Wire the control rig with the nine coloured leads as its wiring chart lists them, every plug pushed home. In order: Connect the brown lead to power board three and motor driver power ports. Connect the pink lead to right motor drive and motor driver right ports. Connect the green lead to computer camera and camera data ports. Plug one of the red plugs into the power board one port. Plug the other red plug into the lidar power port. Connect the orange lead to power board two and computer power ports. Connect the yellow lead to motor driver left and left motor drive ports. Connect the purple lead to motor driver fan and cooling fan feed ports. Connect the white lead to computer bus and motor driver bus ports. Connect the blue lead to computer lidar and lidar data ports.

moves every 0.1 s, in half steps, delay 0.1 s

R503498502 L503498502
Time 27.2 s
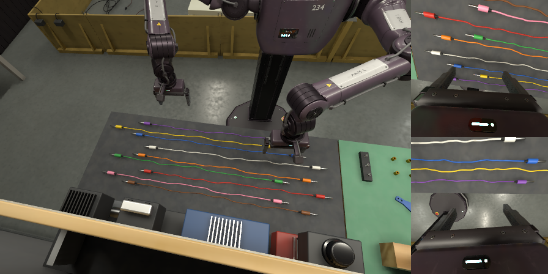C562 R455691394500600500400500508110e450594463 L557691335500600500400500508110e623610366

R503494502 L503494502
R501484503e498490496 L502484504e494488501
R501470503e496476495 L502472504e494474501
R503460502e496464495 L503460502e494462501
R503452502e498462496 L503452502e494456501
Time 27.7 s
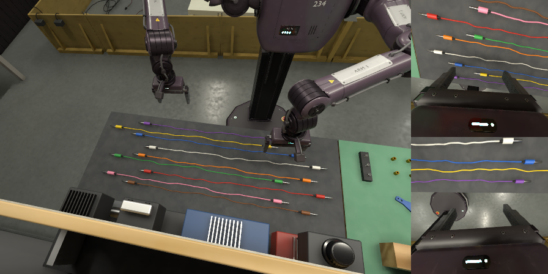C562 R455685394500600500400500508110e451588463 L557685335500600500400500508110e623604366

R502448504e498462499 L503448502e494456501
R503448502e498462499 L502450501e494456501
R503454502e498462496 L502456501e493458500
R501460503e496464495 L502460504e494460501
R501460503e496464495 L502460504e494460501
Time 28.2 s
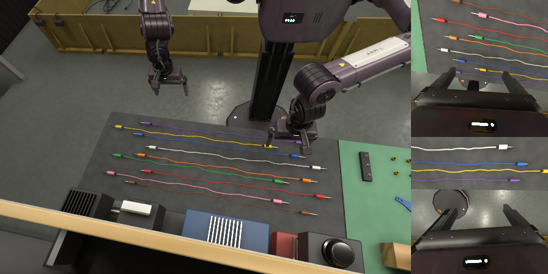C562 R455672394500600500400500508110e451576464 L557672335500600500400500508110e623592366

R503456502e496464495 L503456502e494460501
R503454502e496462495 L503454502e494460501
R503456502e496460495 L503456502e494458501
R503454502e497460493 L503456502e493456500
R502458501e496462495 L502458504e493458500
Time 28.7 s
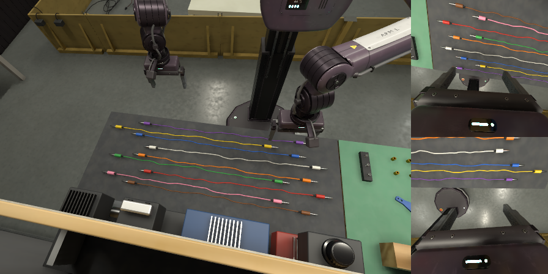C562 R455660394500600500400500508110e451564464 L557660335500600500400500508110e623580366

R501468503e496466492 L502468504e493464500
R502482504e496480492 L502482501e493478500
hold
hold
hold
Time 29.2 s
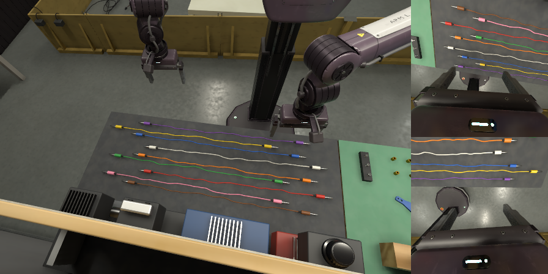C562 R455656394500600500400500508110e450559463 L557656335500600500400500508110e623575366

hold
hold
L502498504
L498504503498504503500
L488512504497510508500
L476522503495514511500e499528497
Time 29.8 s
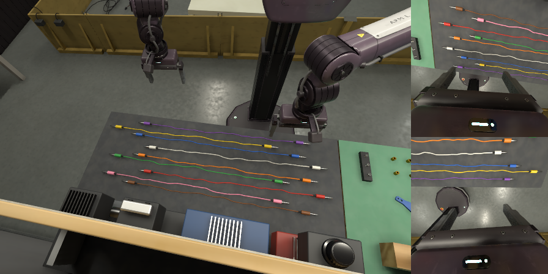C562 R455656394500600500400500508110e450559463 L556657335497600499401498512110e624576365

L463530504491520516500e505540496
L452536506489524524500e515550496
L442536506485526529500e517560497
L434534508480524532500e522564500
L431528506476522535500e525574505
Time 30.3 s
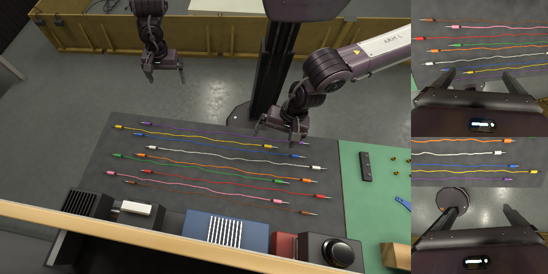C562 R455656394500600500400500508110e450559463 L541667336475596489408480534110e629590365

L431518501472516537500e529582510
L439506494468508536500e532586517
L454496490464500534500e536590525
L475488480465490529500e539590534
L502484470467480523500e539588542
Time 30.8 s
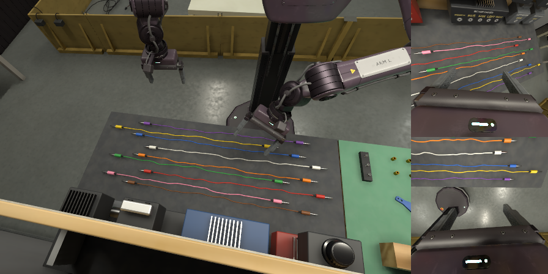C562 R455656394500600500400500508110e450559463 L526669333447577465419466547110e638613371

L531484466470470516500e542584548
L561490464475462507500e543580554
L589500467481458499500e543574561
L609512476488454492500e542564563
L624520489496454485500e539554563
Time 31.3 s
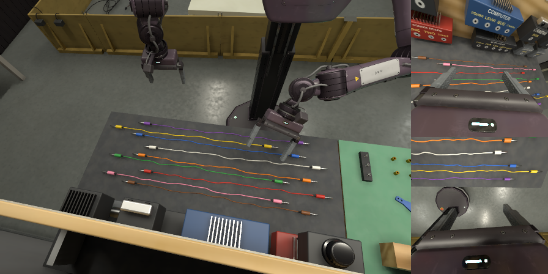C562 R455656394500600500400500508110e450559463 L544668324464566434407472523110e650634386

L631526503503456482500e537546562
L631532518509460480500e534536560
L625534530515464479500e530528555
L611530536516468480500e526522547
L596526537516474484500
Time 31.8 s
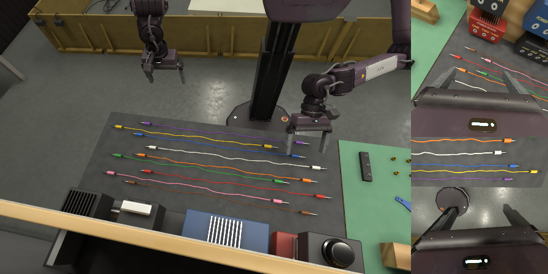C562 R455656394500600500400500508110e450559463 L578677330501576435401489487110e659644403

L579522537516478487500
L559516534512484489500
L541512526508490491500
L523506513505494496500
hold
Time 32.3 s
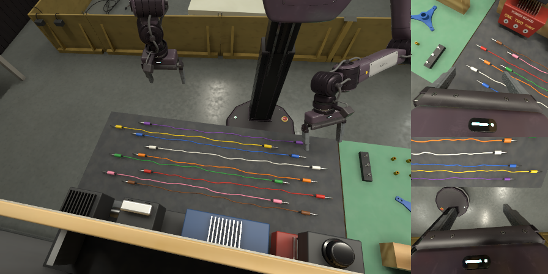C562 R455656394500600500400500508110e450559463 L591681337515582444403500474110e663646410

L503498502
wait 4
L503498502
L505498503
hold
hold
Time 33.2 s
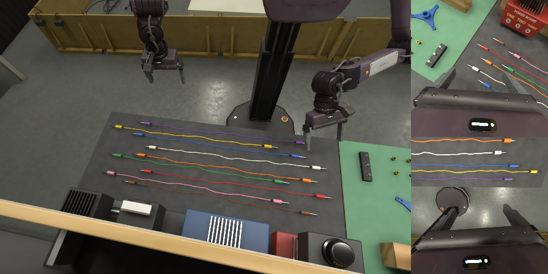C562 R455656394500600500400500508110e450559463 L592681337515582445404500473110e663646411

hold
R503498499
R506504487494496501500
R512512469489492502500
R516518448482488505500
R525524425477486506500e484536474
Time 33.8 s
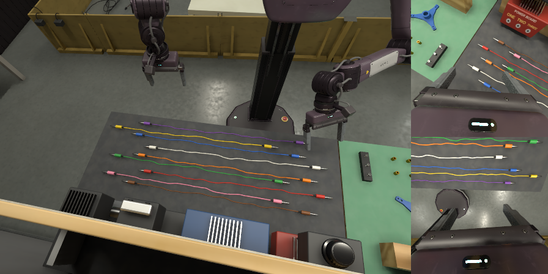C562 R457658389499600494400500504110e449563461 L592681337515582445404500473110e663646411

R536526409469484506500e484544467
R547524394462484505500e484554467 L502498501
R556516381456488504500e484564470
R562508375452494503500e487578469
R565498375447502502500
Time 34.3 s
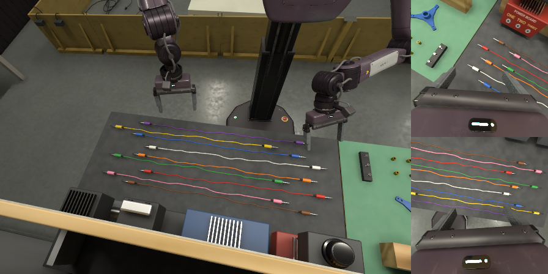C562 R468665360498592462400495492110e445578452 L592681337515582445404500473110e663646411

R563484381446512501500
R551474394446524497500e506598480
R533468413450534495500e514602487
R509472441457546492500e522604496
R489474466465556491500e529604500
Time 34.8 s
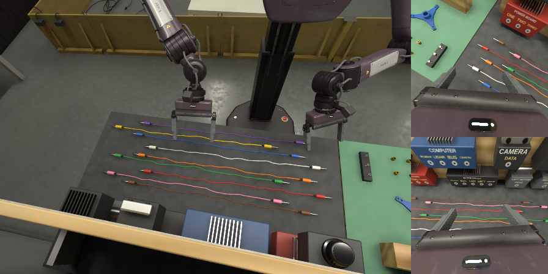C562 R481660332487566426401498515110e447604448 L592681337515582445404500473110e663646411

R471490497476564486500e539602507 Le497498493
R457506524485568483500e546596515
R453524550495570482500e550588520
R457538570505568482500e550576520
R465550578513560482500e549564517
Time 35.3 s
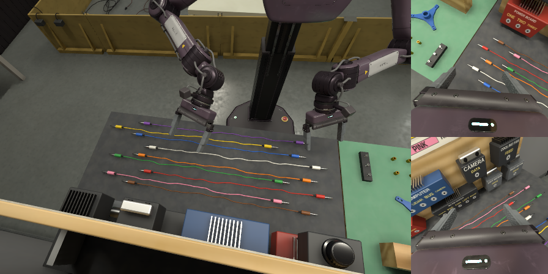C562 R471662336452560437429516569110e459629453 L592681337515582445404500473110e663646410

R474554579519550484500
R486556573525538485500
R495548560526526487500
R503542548522516489500e536532498
R507534536518510491500e521518495
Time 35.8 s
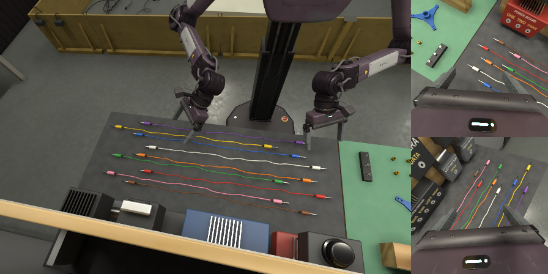C562 R466676354444578471461507592110e471642457 L592681337515582445404500473110e663646410

R507522525515506493500
R505510513
hold
hold
hold
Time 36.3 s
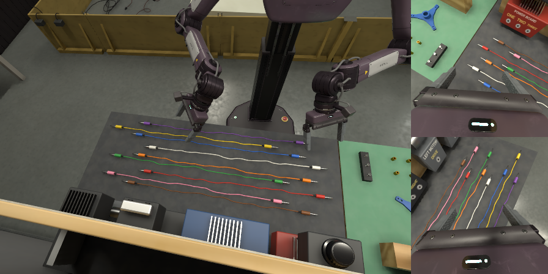C562 R466681358446582480465500594110e473643457 L592681337515582445404500473110e663646410

hold
hold
R503496502
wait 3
B503497499
B512489496
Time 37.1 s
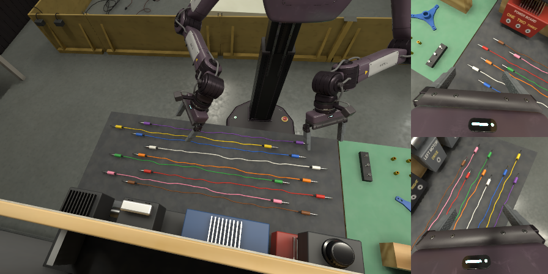C562 R467681358446582480465500594110e473643457 L592681337515582445404500474110e663646409

B522479492
B531471489
R489506495 B537465487
B542460485
B543458485
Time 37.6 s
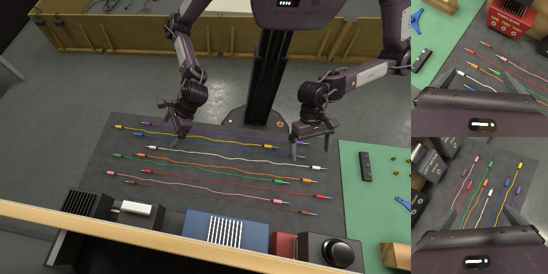C562 R447681349446582482468500595110e455643445 L572681323513582444403500477110e642646390

R501496506500500500500 B541460485
B537464487
B531470489
B523478492
B514488495
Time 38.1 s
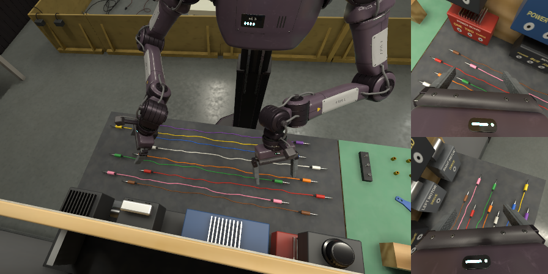C562 R419681337445582485473500596110e434643434 L542681305510582444402500482110e620646370

hold
hold
hold
hold
hold
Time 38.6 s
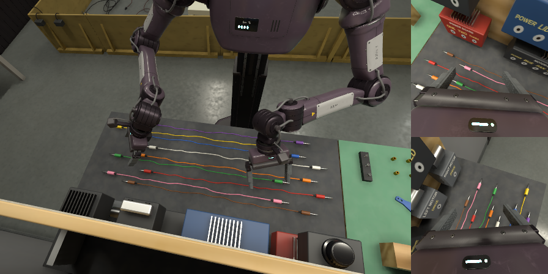C562 R419680337444582485474500596110e434643433 L541680304510582443402499482110e618646369

hold
hold
hold
hold
R501502498500502500460 L511502498500494500460
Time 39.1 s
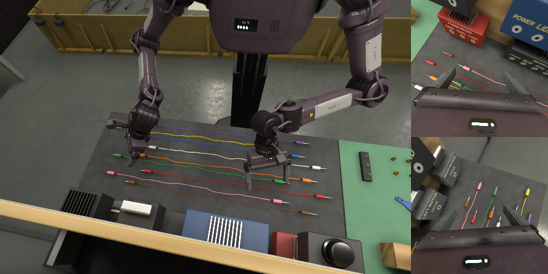C562 R417681336445582485474500596110e433643433 L540681303510582443402500483110e618646369

R497508491500506500460 L517508493500486500460
R494514484500510500460 L525514488500478500460
R492518480500512500500 L535516485500474500460
R492522480500512500500 L539518483500470500460
R492522480500512500460 L541518482499468502460
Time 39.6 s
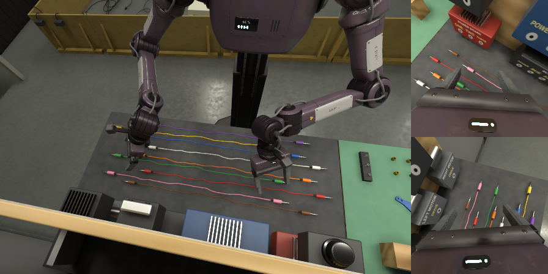C562 R416685332444582490482500598095e433644426 L546684300520582446406500465072e618645367

R492522477499514502460 L542518485500466500460
R492522477499514502460 L543520484500466500500
R492522477498514499465 L541520482500466500500
R492524477498514499500 L541520482500466500500
R490524479500514500500 L540518484500466500500
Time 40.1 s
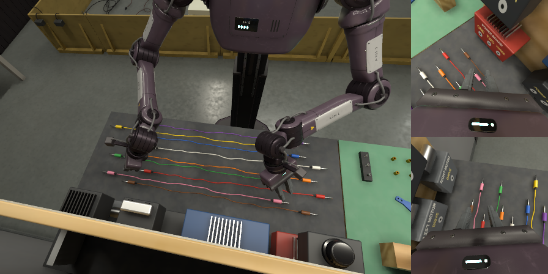C562 R413692325443582497495500600025e435645415 L558690295536582455422500437025e616645365

R492526480500514500500 L540518484500468500500
R492528480500514500500 L541520482500468500500
R492530480500512500500 L543520484500466500500
R493532483498512499500 L540520484500466500500
R495532487497510501500 L540522484500468500500
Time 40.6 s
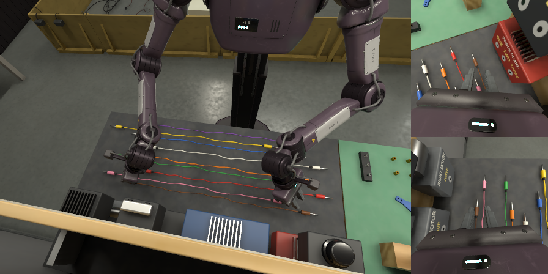C562 R410700319443582505508500600025e439646405 L569696290548582469446500416025e612645363

R497534491499508502500 L537528485500468500500
R499536494500506500500 L534536487498468499500
R501532498500504500500 L526544491498470499500
R502530501500504500500 L519552494499476502500
R500522500 L511548498499482502500
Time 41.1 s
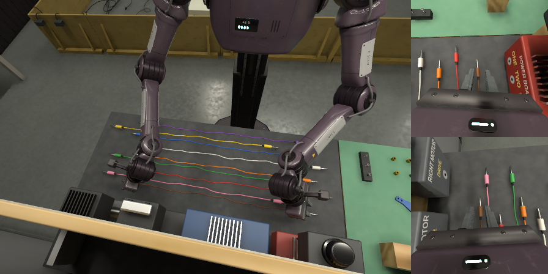C562 R409710316443582509515500599025e442647400 L577706286555582485474500404025e604647362

R502514501 L506538502500488500500
R503508502 L503522502500492500500
R501504503 L503510502
R501500503500502500500 L502502501
hold
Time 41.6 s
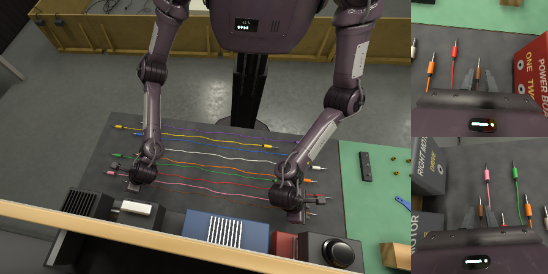C562 R409714316443582509516500599025e443647399 L578714285556582490482500402025e599647361

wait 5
R501498503
hold
hold
R501512506 L503514502
R501526506497502501500 L504526505
R502526504 L501524506
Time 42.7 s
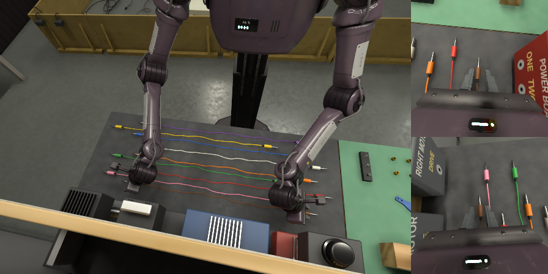C562 R409715317444582510517500599025e444647399 L579715285556582490482500402025e599647361

R503516502 L501516503
R503508502
hold
hold
R502498504500500500476 L503498502500500500476
